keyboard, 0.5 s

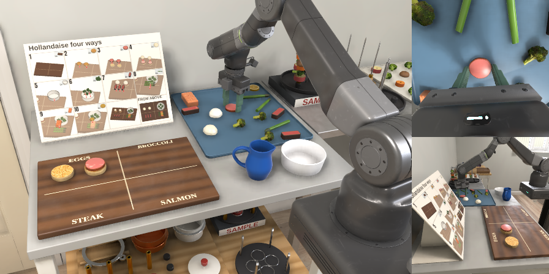R 112 678 1235, 0 100 0, 67 0 -74, 52. Base. Camera 696, 1 55 83, 100 -3 0

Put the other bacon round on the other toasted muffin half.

> r10 x2
